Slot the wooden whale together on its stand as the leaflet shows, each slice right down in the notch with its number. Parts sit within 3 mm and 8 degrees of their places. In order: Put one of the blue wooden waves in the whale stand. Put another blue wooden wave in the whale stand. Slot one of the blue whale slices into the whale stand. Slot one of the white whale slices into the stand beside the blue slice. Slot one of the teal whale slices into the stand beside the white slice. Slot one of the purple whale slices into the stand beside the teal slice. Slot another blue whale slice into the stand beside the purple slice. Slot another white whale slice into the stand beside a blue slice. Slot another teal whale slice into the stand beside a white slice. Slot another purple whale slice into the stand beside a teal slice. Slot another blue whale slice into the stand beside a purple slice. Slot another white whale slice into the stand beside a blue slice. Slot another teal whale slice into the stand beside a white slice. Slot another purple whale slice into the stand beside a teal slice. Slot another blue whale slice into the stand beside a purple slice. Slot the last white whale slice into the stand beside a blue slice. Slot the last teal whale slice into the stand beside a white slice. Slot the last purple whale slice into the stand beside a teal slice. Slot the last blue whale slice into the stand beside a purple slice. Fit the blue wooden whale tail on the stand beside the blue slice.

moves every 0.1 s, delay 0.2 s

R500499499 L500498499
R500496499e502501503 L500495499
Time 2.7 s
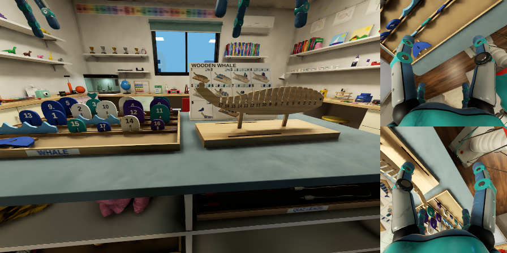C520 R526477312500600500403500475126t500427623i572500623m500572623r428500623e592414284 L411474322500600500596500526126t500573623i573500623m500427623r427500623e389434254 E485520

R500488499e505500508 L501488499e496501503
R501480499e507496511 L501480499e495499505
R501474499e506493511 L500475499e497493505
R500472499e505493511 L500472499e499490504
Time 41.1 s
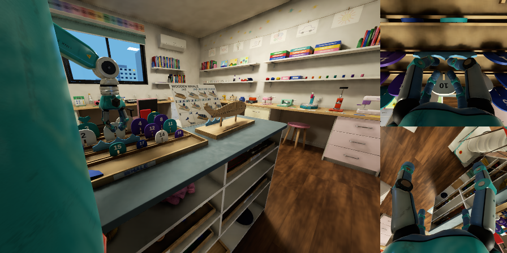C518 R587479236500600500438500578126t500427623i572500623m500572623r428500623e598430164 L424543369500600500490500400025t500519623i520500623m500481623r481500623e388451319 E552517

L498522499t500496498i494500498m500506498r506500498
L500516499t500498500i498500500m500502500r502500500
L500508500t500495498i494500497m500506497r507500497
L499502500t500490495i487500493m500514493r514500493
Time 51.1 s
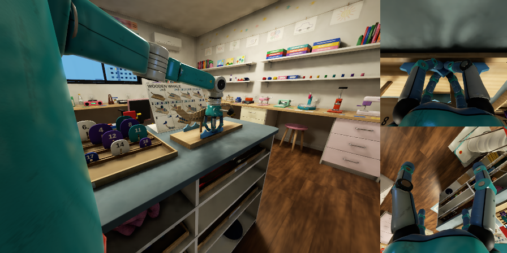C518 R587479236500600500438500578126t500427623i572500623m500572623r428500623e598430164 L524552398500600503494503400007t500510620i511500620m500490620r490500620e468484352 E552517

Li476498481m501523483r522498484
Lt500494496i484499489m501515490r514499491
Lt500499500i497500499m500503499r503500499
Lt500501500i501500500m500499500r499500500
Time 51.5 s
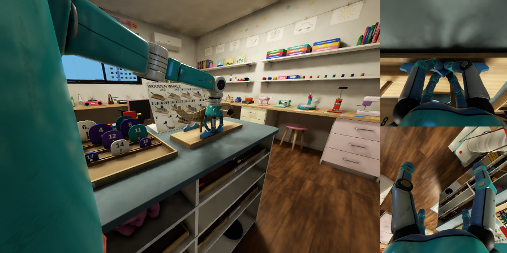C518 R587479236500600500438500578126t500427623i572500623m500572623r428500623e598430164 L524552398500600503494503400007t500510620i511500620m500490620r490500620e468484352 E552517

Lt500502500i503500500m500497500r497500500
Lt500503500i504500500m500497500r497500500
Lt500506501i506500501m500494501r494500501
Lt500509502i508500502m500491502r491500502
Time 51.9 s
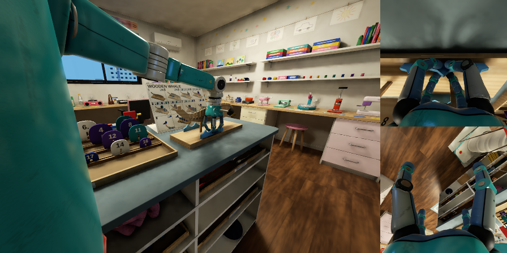C518 R587479236500600500438500578126t500427623i572500623m500572623r428500623e598430164 L524552398500600503494503400012t500513621i513500620m500487620r487500620e468484352 E552517

Lm500492502r492500502
Li505500502
Lm500497501r497500501
Li502500501
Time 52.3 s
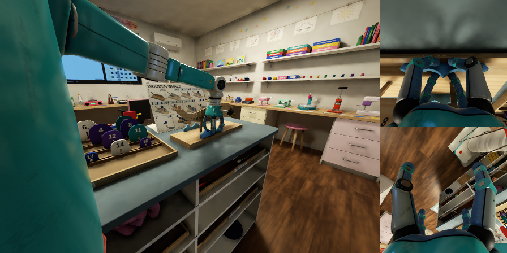C518 R587479236500600500438500578126t500427623i572500623m500572623r428500623e598430164 L524552398500600503494503400029t500522623i521500622m500479622r479500622e468484352 E552517

hold
Lt500501500
L500497499r499500500
L500493499
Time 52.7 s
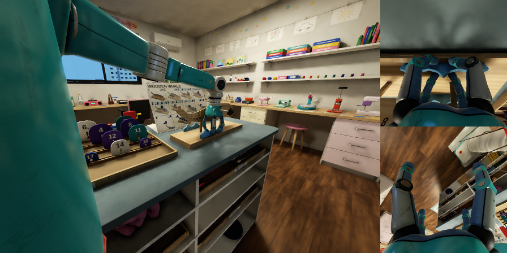C518 R587479236500600500438500578126t500427623i572500623m500572623r428500623e598430164 L524552398500600503494503400031t500522623i522500623m500478623r478500623e468484352 E552517

L499485500
L499474500500499500500
L500462499500496500500
L499455499500490500500
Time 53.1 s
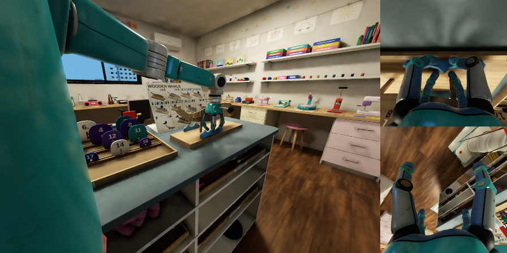C518 R587479236500600500438500578126t500427623i572500623m500572623r428500623e598430164 L524547398499600503495503400032t500523623i522500623m500478623r477500623e467481353 E552517

L496453498500479499500
L491455497500471499500
L484457495499468499500
L476463493499468499500
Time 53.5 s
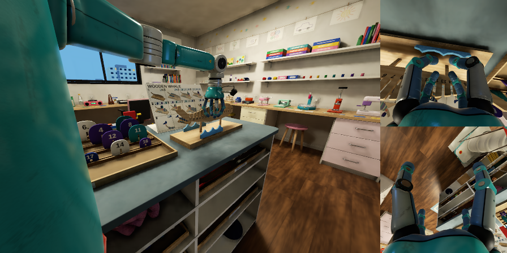C518 R587479236500600500438500578126t500427623i572500623m500572623r428500623e598430164 L522528398500600503523503403032t500523623i522500623m500478623r477500623e464472353 E552517

L468470491499467500500
L462478489499468500500
L459485488500468499500
L457491487500467499500
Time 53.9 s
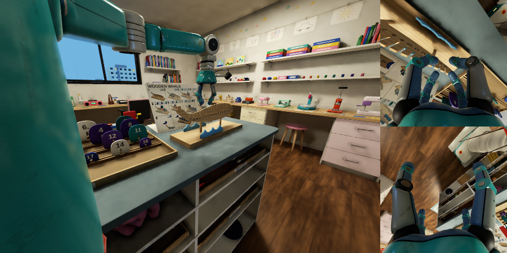C518 R587479236500600500438500578126t500427623i572500623m500572623r428500623e598430164 L509515394499600502565502424032t500523623i522500623m500478623r477500623e449464354 E552517

L457495487499467499500
L456497487499467500500
L457498487499468500500
L456499487499467500500
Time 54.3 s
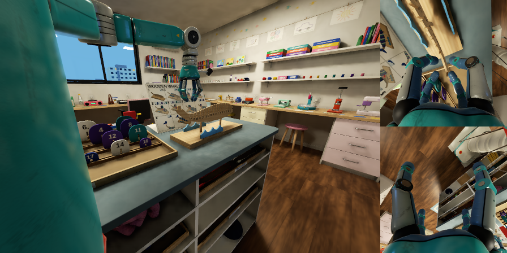C518 R587479236500600500438500578126t500427623i572500623m500572623r428500623e598430164 L491513388500600502593501464032t500523623i522500623m500478623r477500623e429460351 E552517

L456500487499467499500
L457503488500468499500
L458507488500468500500
L459511488499468500500
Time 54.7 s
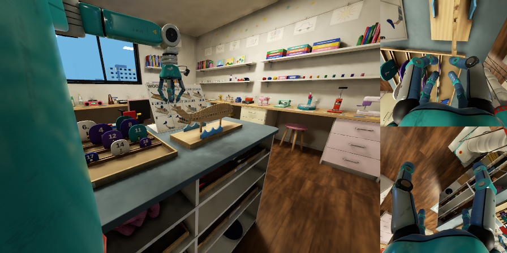C518 R587479236500600500438500578126t500427623i572500623m500572623r428500623e598430164 L473514383500600502599500511032t500523623i522500623m500478623r477500623e412456343 E552517

L459514488499468500500
L459515488499467500500
L460515488500467499500e476493476
L460516489500468499500
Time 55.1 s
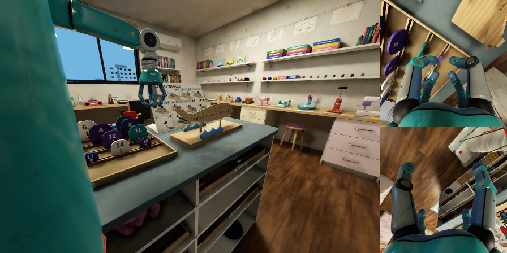C518 R587479236500600500438500578126t500427623i572500623m500572623r428500623e598430164 L455520377500600501582500557032t500523623i522500623m500478623r477500623e400452333 E552517

L460516489499468500500
L460516488499468500500
L461515489500469500500
L463514489500471500500
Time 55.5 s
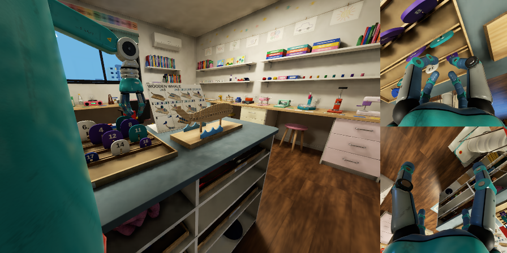C518 R587479236500600500438500578126t500427623i572500623m500572623r428500623e598430164 L438527372500600500546500589032t500523623i522500623m500478623r477500623e391449323 E552517

L470512491500476500500
L479508494500483500500
L489503497499491500500e496501495
L497500499
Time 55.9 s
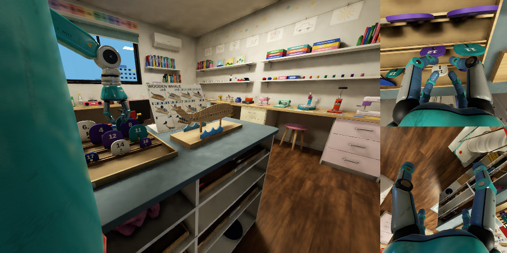C518 R587479236500600500438500578126t500427623i572500623m500572623r428500623e599430164 L425533369500600501512499599032t500523623i522500623m500478623r477500623e388446316 E552517

L500499500500500500500
hold
B498500500
B492500500
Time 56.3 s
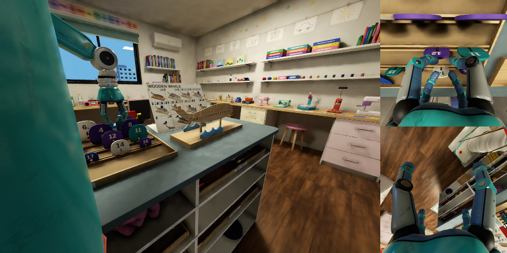C518 R587479236500600500438500578126t500427623i572500623m500572623r428500623e598430164 L424533368500600500510500600032t500523623i522500623m500478623r477500623e387447315 E552517

B481500500
B469500500
B459500500
B450500500
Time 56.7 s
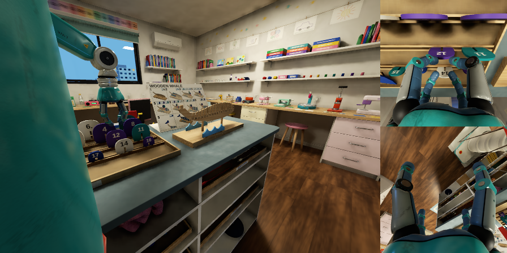C518 R587479236500600500438500578126t500427623i572500623m500572623r428500623e598430164 L424533368500600500510500600032t500523623i522500623m500478623r477500623e387447315 E552517

B443500500
B437500500
B434500500
B434500499
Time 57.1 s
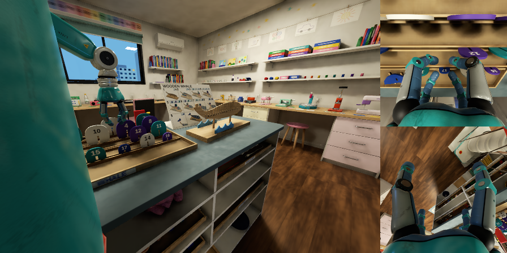C518 R587479236500600500438500578126t500427623i572500623m500572623r428500623e598430164 L424533368500600500510500600032t500523623i522500623m500478623r477500623e387447315 E552517

B436500499
B440500499
B446500499
B454500499
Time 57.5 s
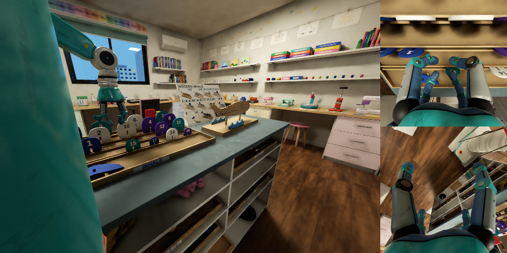C518 R587479236500600500438500578126t500427623i572500623m500572623r428500623e599430164 L424533368500600500510500600032t500523623i522500623m500478623r477500623e388447316 E552517

B464500499
B475500499
B488500499
hold
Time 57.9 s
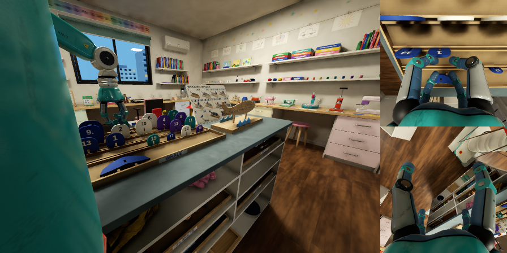C518 R587479236500600500438500578126t500427623i572500623m500572623r428500623e599430165 L424533368500600500510500600032t500523623i522500623m500478623r477500623e388447316 E552517

hold
hold
hold
hold
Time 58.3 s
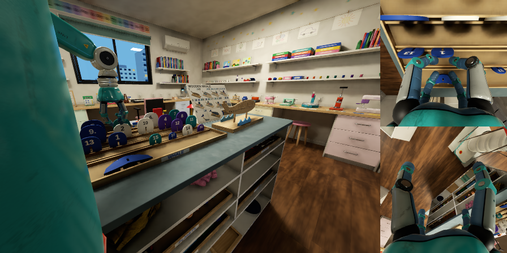C518 R587479236500600500438500578126t500427623i572500623m500572623r428500623e598430164 L424533368500600500510500600032t500523623i522500623m500478623r477500623e387447315 E552517

hold
hold
hold
hold
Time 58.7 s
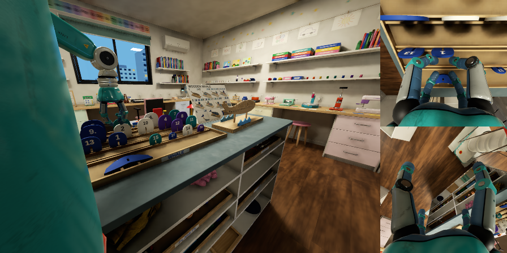C518 R587479236500600500438500578126t500427623i572500623m500572623r428500623e598430164 L424533368500600500510500600032t500523623i522500623m500478623r477500623e387447315 E552517

hold
hold
hold
hold
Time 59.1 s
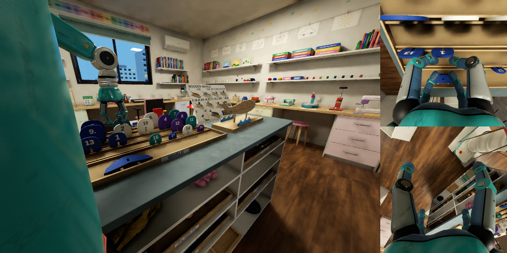C518 R587479236500600500438500578126t500427623i572500623m500572623r428500623e598430164 L424533368500600500510500600032t500523623i522500623m500478623r477500623e387447315 E552517

L498507500
L497515500
L497520500
L498520500t500497500i498500500m500502500r502500500
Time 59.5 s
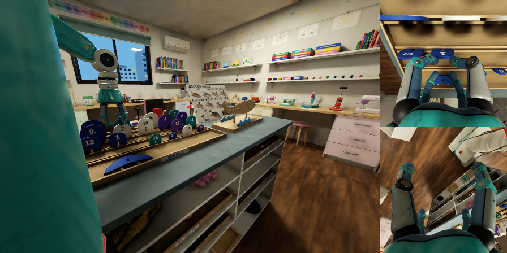C518 R587479236500600500438500578126t500427623i572500623m500572623r428500623e599430164 L424536368500600500510500600032t500523623i522500623m500478623r477500623e388447317 E552517

L499517500t500497499i494500498m500505498r506500498
L499512500t500498500i498500500m500502500r502500500
L499505500t500496499i493500498m500506498r506500498
L500501500t500491496i487500494m500513494r513500494
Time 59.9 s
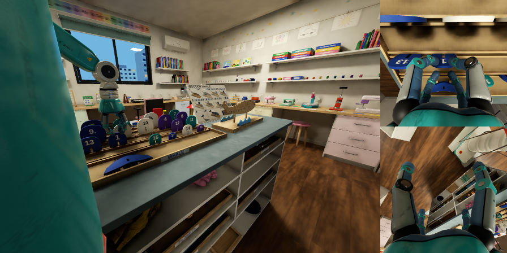C518 R587479236500600500438500578126t500427623i572500623m500572623r428500623e598430164 L423544369500600500510500600026t500520622i519500622m500481622r481500622e390448320 E552517

Lt500499500i498500500m500501500r502500500
Lt500500502i501500503m500498503r498500503
Lt500501503i507500504m500492504r493500504
Lt500498502m500495502r495500502
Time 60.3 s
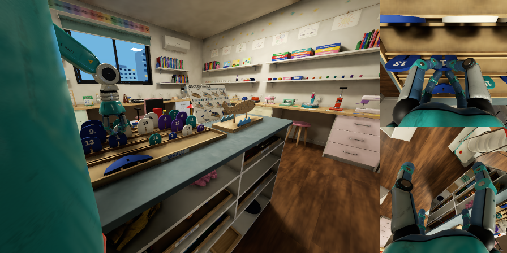C518 R587479236500600500438500578126t500427623i572500623m500572623r428500623e598430164 L423545369500600500510500600018t500517622i514500622m500485621r485500621e390448321 E552517

Lt500496500i503500500
Lt500495500
Lt500495500
Lt500495500
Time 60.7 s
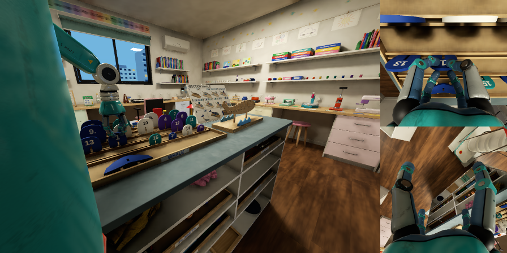C518 R587479236500600500438500578126t500427623i572500623m500572623r428500623e599430164 L423545369500600500510500600019t500513623i519500623m500480623r481500623e390448321 E552517

Lt500495500
Lt500495500
Lt500495500
Lt500497498i495500498m500505498r506500498
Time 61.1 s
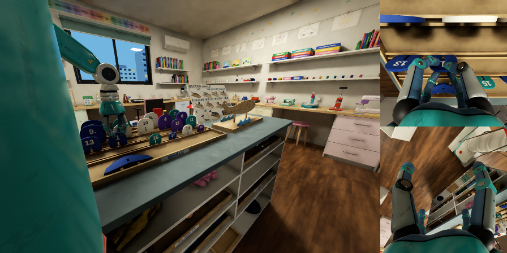C518 R587479236500600500438500578126t500427623i572500623m500572623r428500623e599430164 L423544369500600500510500600014t500507623i519500623m500480623r480500623e390448321 E552517

Lt500491494i485500493m500516493r516500493
Lt500486489i477500487m500524487r524500486
Lt500484489i479500488m500523487r524500486
Lt500485489i486500491m500520488r521500487
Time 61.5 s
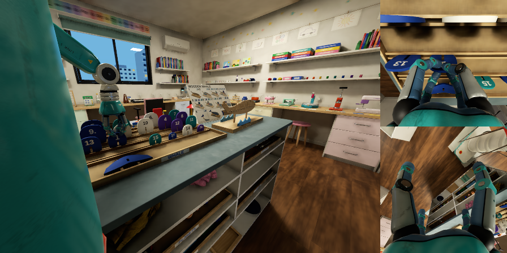C518 R587479236500600500438500578126t500427623i572500623m500572623r428500623e598430164 L423545369500600500510500600006t500505622i508500618m500485621r485500622e390448321 E552517

Lm500518489r520501488
Lr520501488
hold
Lr520502488
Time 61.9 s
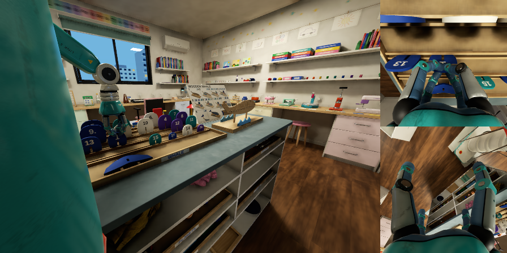C518 R587479236500600500438500578126t500427623i572500623m500572623r428500623e598430164 L423545369500600500510500600005t500505622i507500618m500486621r486500621e390448321 E552517

L500497499m501518489r520502488
L500489500m501518489r520502488
L502478501500499500500m501518489r520502488
L511468505500498500500m501518489r520503488
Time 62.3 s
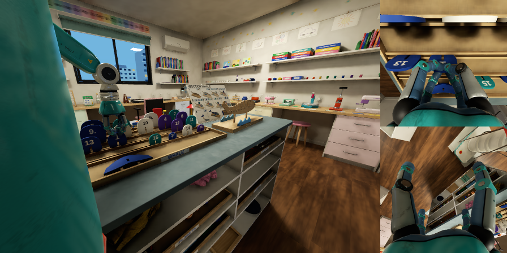C518 R587479236500600500438500578126t500427623i572500623m500572623r428500623e598430164 L423543369500600500510500600005t500505622i507500618m500486621r486500621e390448320 E552517

L522464510500495500500m501518490r520503489
L535467516500484500500m501518490r520503489
L545472520500473500500m501518490r520504488
L549476522500469500500m501518490r520504488
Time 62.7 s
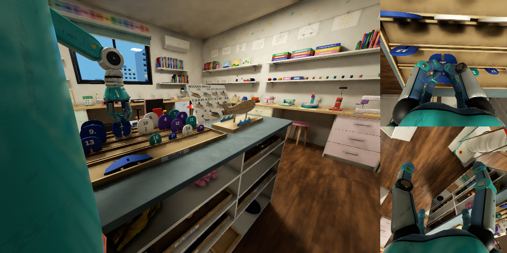C518 R587479236500600500438500578126t500427623i572500623m500572623r428500623e599430164 L433529373500600500498500600005t500505622i507500618m500486621r486500622e391448321 E552517

L550477523500468499500m502518490r520504488
L550476523500467499500m502518490r520505488
L550476523500467500500m502518490r520505488
L550476523500467500500t501484490m502518490r520506488
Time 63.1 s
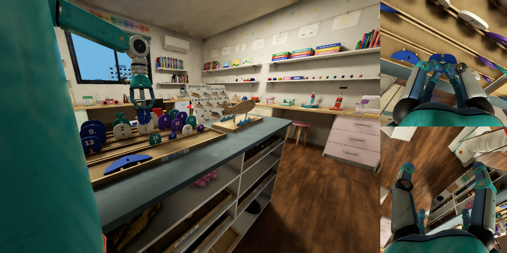C518 R587479236500600500438500578126t500427623i572500623m500572623r428500623e598430164 L454519383500600500453500588005t500505622i507500618m500486621r486500622e401453335 E552517

L550476523500467500500t501484490m502518490r520506488e544509528
L549476522500468500500t501484489m502518489r520506487e549505525
L550475522500468500500t501484489m502517489r520507487
L549477522500468500500t501484489m502517489r520507487
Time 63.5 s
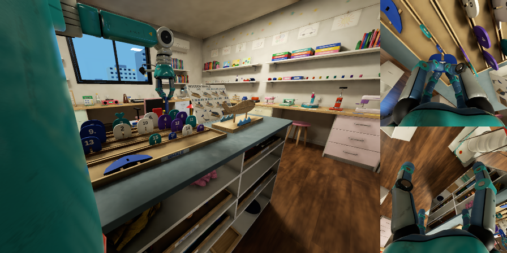C518 R587479236500600500438500578126t500427623i572500623m500572623r428500623e598430164 L476509393500600500417500556005t500505622i507500618m500486621r486500622e420458347 E552517

L546478521500469500500t501484489m502517490r520507488
L539481517500474500500t501484489m503517490r520507487
L530485513501480500500t501484489m503517490r520508487
L516491507501489500500t501484489m503517491r520508488
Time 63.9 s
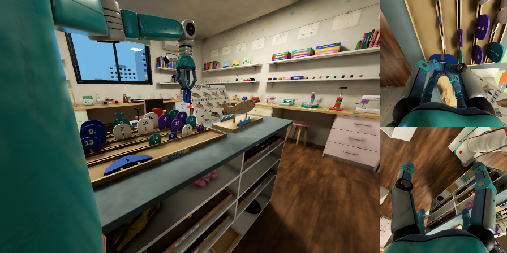C518 R587479236500600500438500578126t500427623i572500623m500572623r428500623e598430164 L495501402500600499401500515005t500505622i507500618m500486621r486500622e444459353 E552517

L504496503501496500500t501484489m503517491r520508488
Lt501484489m503517491r520509488
Lt501484489m503517491r519509488
Lt501484489m503517491r519509488
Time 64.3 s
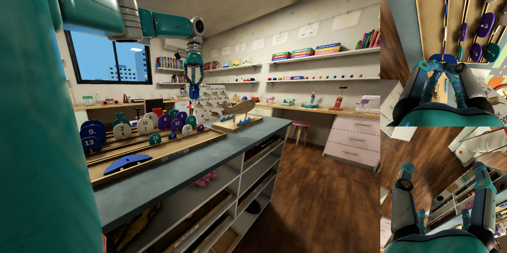C518 R587479236500600500438500578126t500427623i572500623m500572623r428500623e598430164 L500499405500600500400500504005t500505622i507500618m500486621r486500622e451458353 E552517

L500498499t501484489m503516491r519509488
Lt501484489m503516491r519510488 B501500500
Lt501484489m503516491r519510488 B506500500
Lt501484489m503516491r519510488 B514500500
